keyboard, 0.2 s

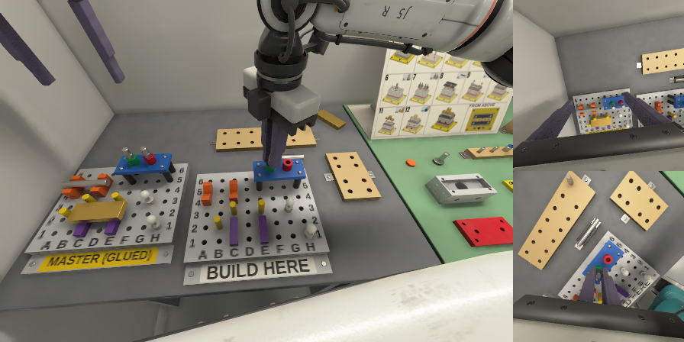R 33 295 270, 0 100 0, 56 0 -83, 14. L -332 165 365, 0 100 0, 100 0 7, 121. Base. Head -12 51. Camera 1254, 0 78 63, 100 0 0

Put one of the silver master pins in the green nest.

R> a1 z15
